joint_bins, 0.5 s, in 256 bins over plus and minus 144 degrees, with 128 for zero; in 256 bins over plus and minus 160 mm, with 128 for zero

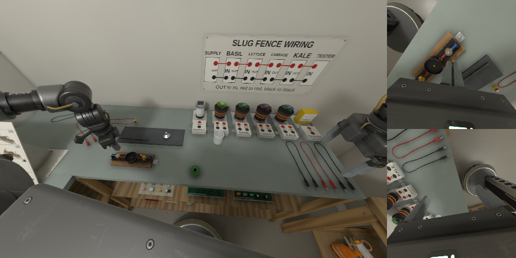R joints 137 49 -127 124 -75 25 -116, 428 -354 271, 0 0 -100, -100 -7 0, 110. L joints 103 74 -114 123 -78 -4 89, 372 465 90, 0 0 -100, 75 66 0, 2. Torso joints 773. Base. Camera 126 20 617, 64 16 -75, 24 -97 0

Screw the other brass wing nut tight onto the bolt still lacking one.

128 128 128 128 128 128 128 255 128 129 128 130 128 127 132 1 128 128 128 128
